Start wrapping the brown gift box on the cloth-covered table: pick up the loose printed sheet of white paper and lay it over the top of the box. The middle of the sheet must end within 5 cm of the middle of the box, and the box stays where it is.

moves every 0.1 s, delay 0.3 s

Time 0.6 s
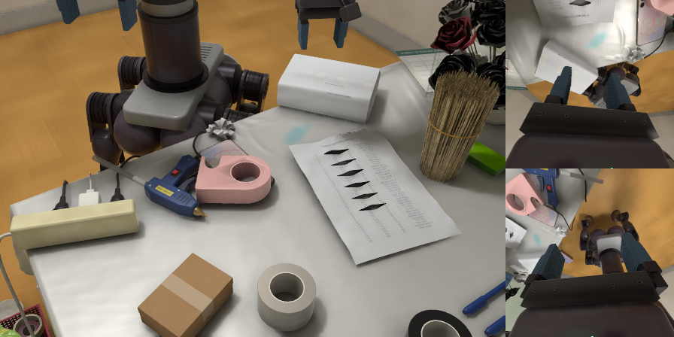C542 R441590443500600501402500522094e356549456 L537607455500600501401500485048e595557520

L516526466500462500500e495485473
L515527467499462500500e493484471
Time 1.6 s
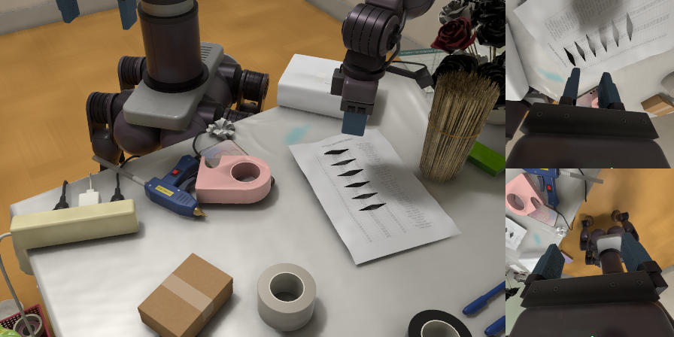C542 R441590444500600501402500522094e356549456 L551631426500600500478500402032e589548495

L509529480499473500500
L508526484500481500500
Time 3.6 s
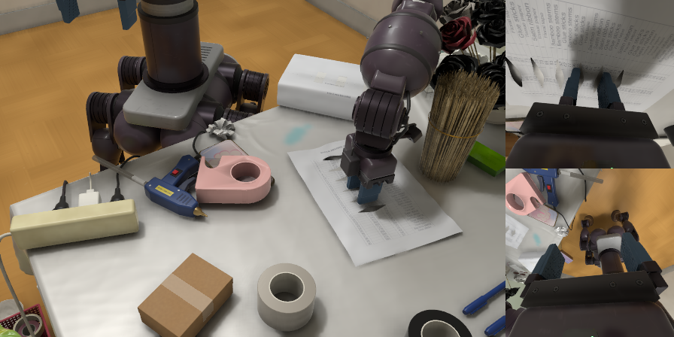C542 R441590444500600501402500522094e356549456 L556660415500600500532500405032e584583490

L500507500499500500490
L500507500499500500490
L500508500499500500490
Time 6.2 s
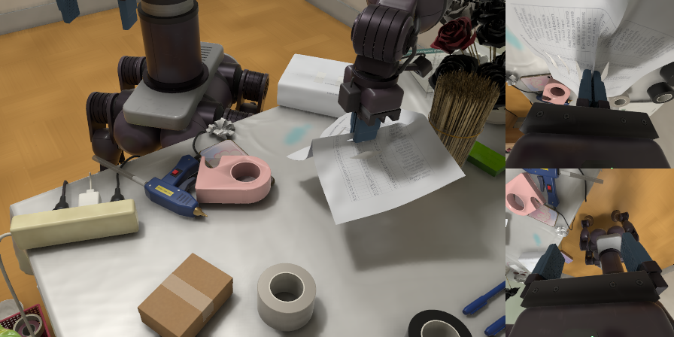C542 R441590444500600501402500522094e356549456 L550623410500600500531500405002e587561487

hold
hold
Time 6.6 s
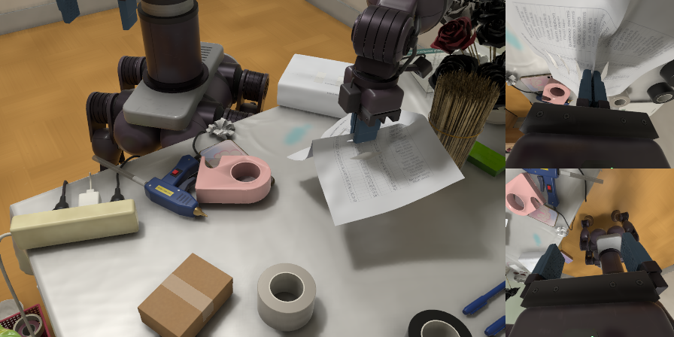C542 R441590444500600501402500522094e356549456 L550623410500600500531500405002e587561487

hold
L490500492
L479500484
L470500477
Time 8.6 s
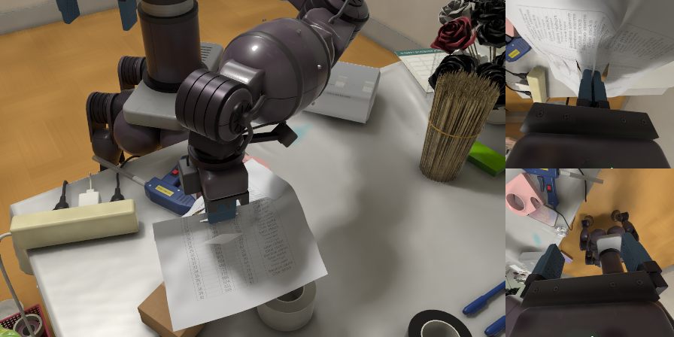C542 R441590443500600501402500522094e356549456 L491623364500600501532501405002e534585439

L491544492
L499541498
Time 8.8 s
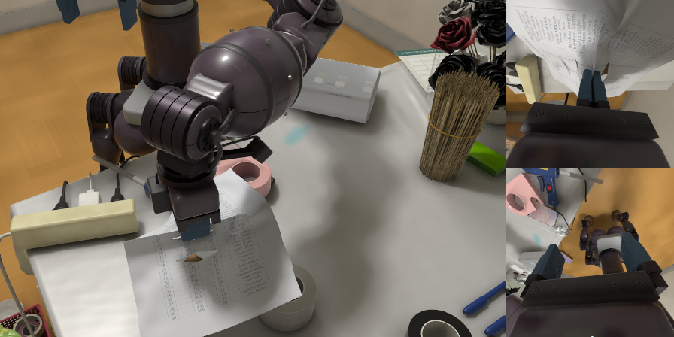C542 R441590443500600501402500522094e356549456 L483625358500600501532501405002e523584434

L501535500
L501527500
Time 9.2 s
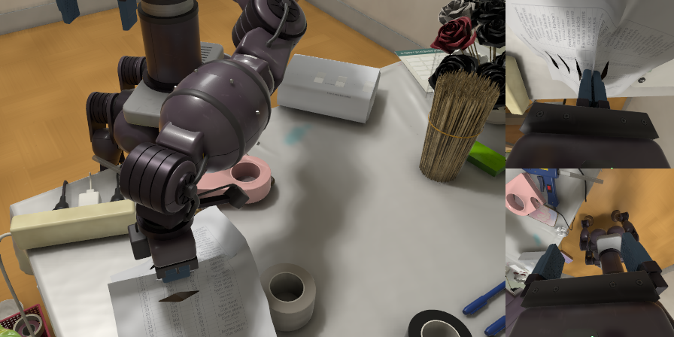C542 R441590444500600501402500522094e356549456 L477641354500600500532500405002e511587433

hold
L500501500
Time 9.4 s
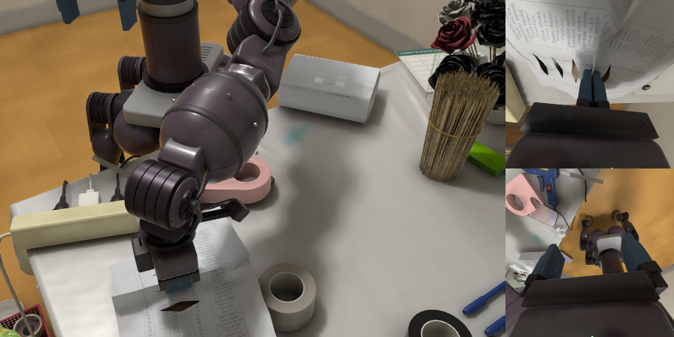C542 R441590443500600501402500522094e356549456 L477647353500600500532500405002e509589434

hold
hold
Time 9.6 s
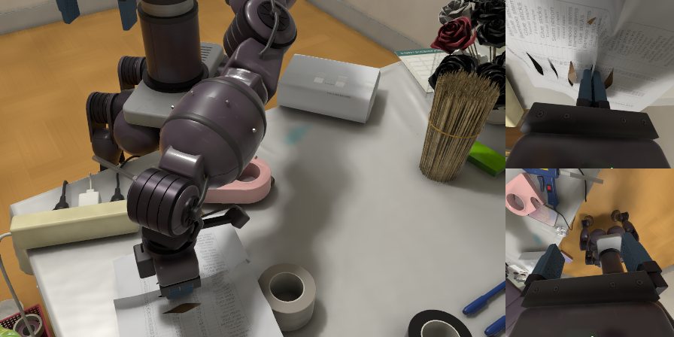C542 R441590443500600501402500522094e356549456 L477649353500600500532500405002e507590434

hold
hold
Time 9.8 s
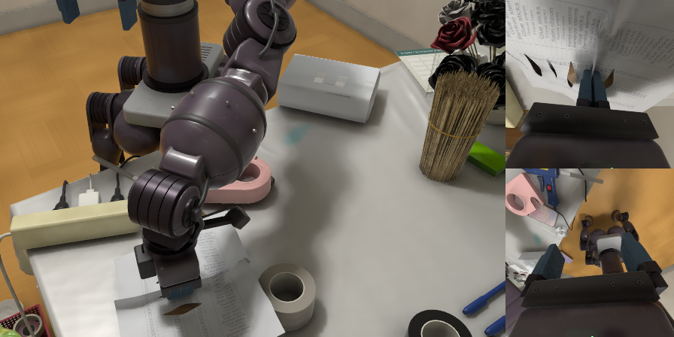C542 R441590443500600501402500522094e356549456 L477650353500600500532500405002e507590434

hold
L500500500500500500530
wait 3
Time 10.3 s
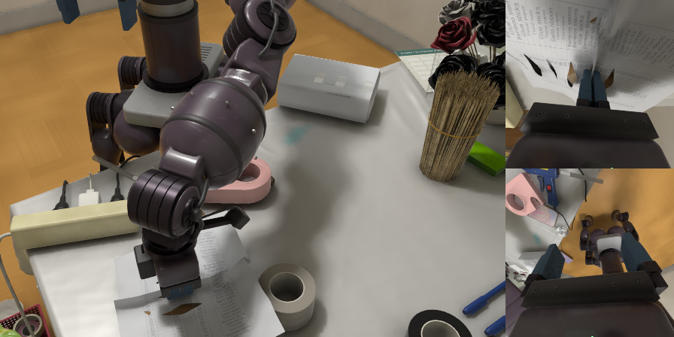C542 R441590443500600501402500522094e356549456 L477650353500600500532500405002e507590434

hold
hold
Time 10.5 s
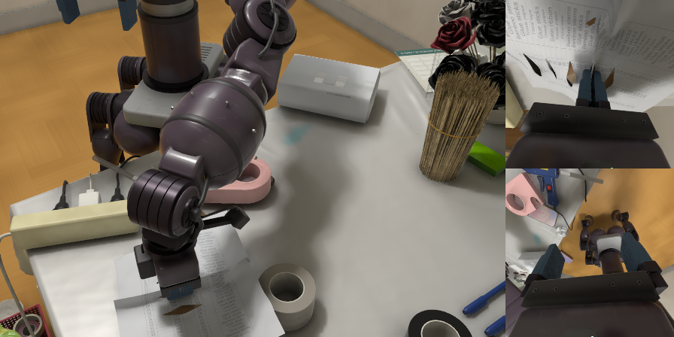C542 R441590443500600501402500522094e356549456 L477650353500600500532500405009e507590434

L500499500
L500492500
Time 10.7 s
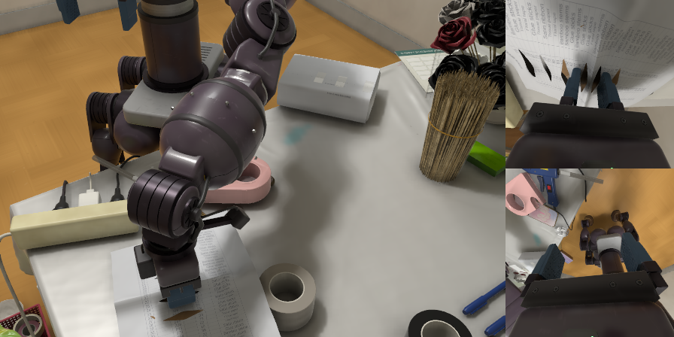C542 R441590443500600501402500522094e356549456 L477650353500600500532500405032e507590434

L500483500
L501475500
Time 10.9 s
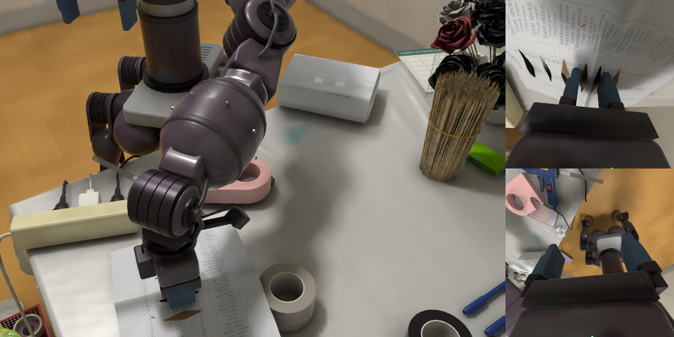C542 R441590443500600501402500522094e356549456 L477650353500600500532500405032e507590434

L500470500
L500464502
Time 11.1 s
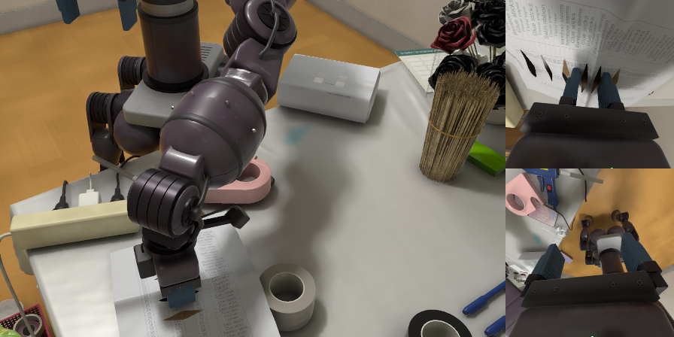C542 R441590443500600501402500522094e356549456 L477649353500600500532500405032e508590434

L500459505e519486498
L502457514
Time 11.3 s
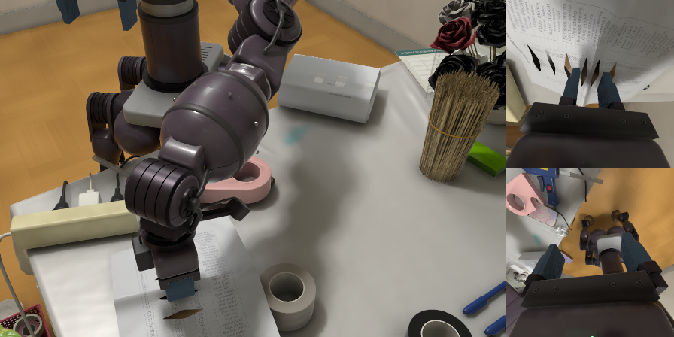C542 R441590443500600501402500522094e356549456 L477644353500600500532500405032e510588434

L503459522
L503467529
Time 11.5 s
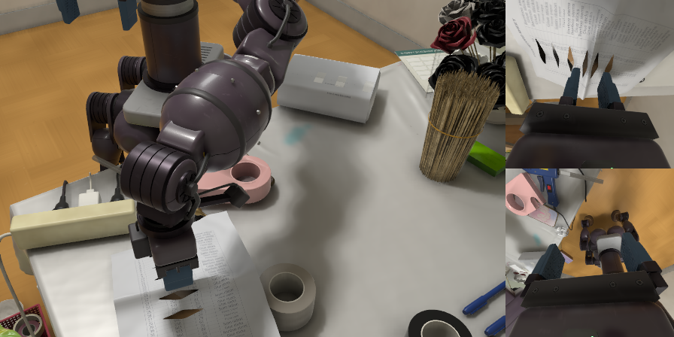C542 R441590443500600501402500522094e356549456 L477637354500600500532500405032e512586433

L503475530
L503483528
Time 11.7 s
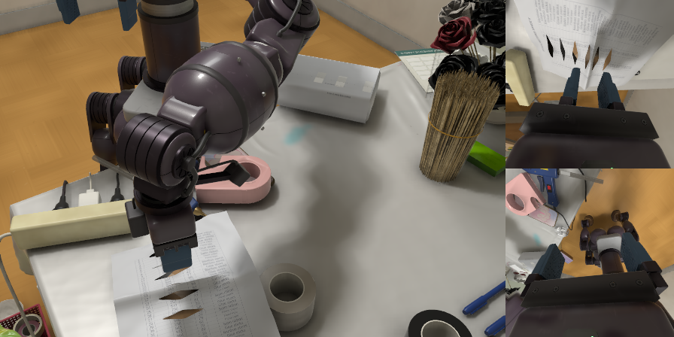C542 R441590443500600501402500522094e356549456 L478628356500600499532499405032e518584433

L503487523
L502493514
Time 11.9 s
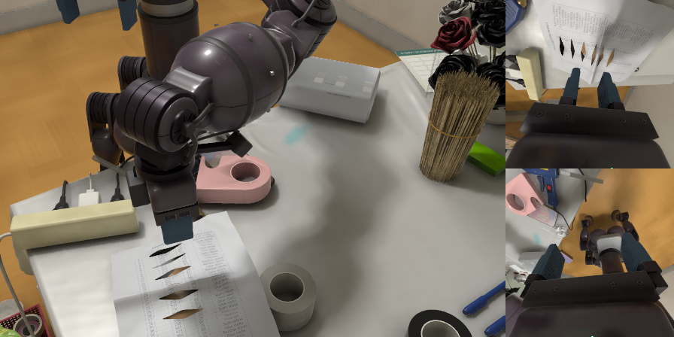C542 R441590443500600501402500522094e356549456 L478620361500600499532499405032e525583435

hold
hold
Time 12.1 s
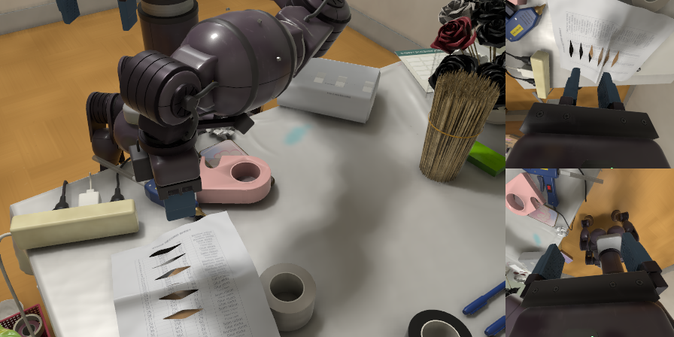C542 R441590443500600501402500522094e356549456 L479616367500600499532499405032e530584437

hold
hold
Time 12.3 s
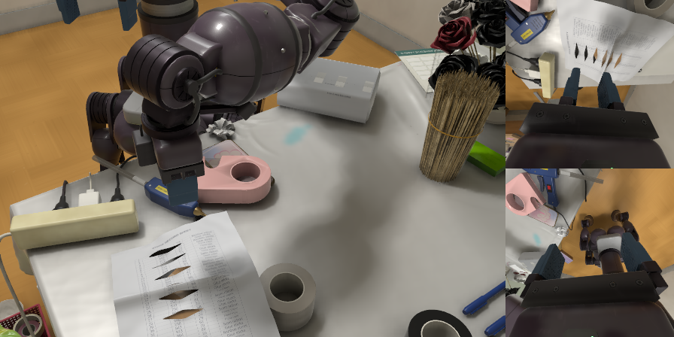C542 R441590444500600501402500522094e356549456 L480615371500600499532499405032e533584438

hold
hold
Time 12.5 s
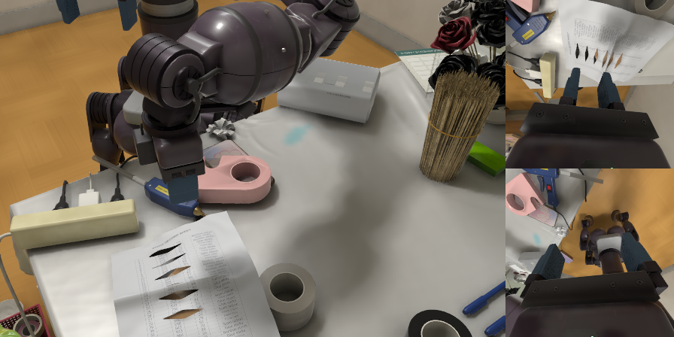C542 R441590443500600501402500522094e356549456 L480615371500600500532500405032e533584438

hold
hold
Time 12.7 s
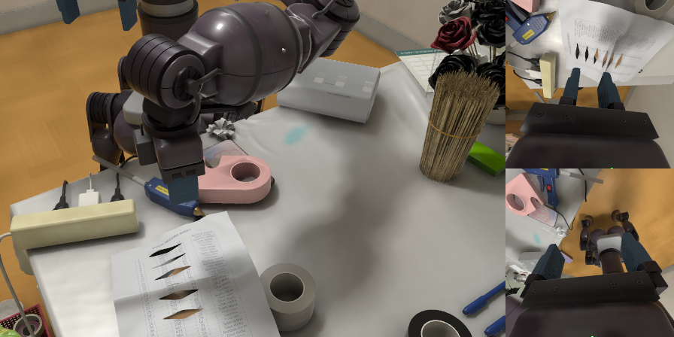C542 R441590443500600501402500522094e356549456 L480615371500600500532500405032e533584438

hold
hold
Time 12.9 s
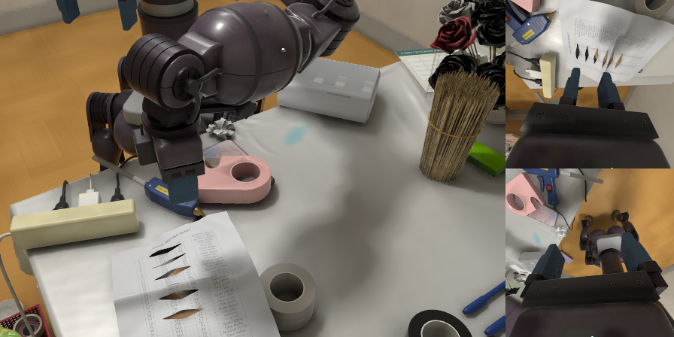C542 R441590443500600501402500522094e356549456 L480615371500600500532500405032e532584438

hold
hold
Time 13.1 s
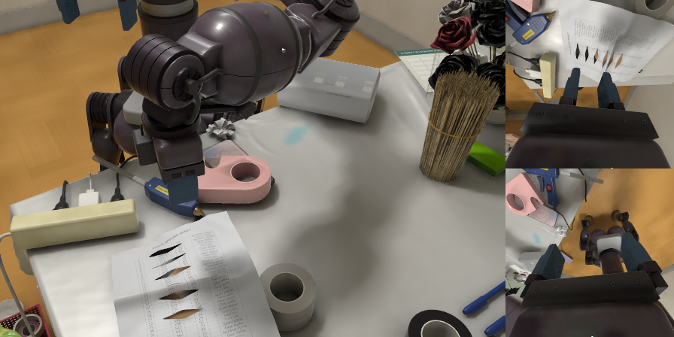C542 R441590443500600501402500522094e356549456 L480615371500600500532500405032e532584438

hold
hold
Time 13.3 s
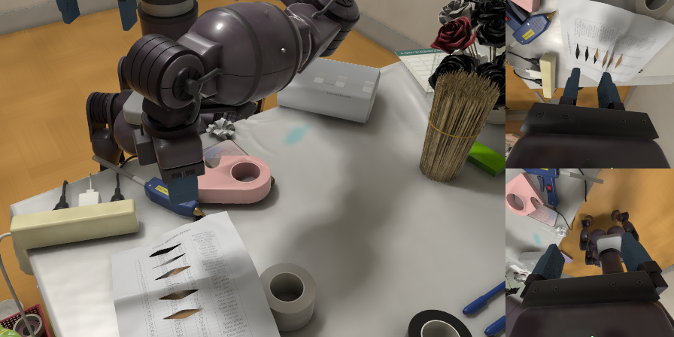C542 R441590443500600501402500522094e356549456 L480615371500600500532500405032e532584438

done
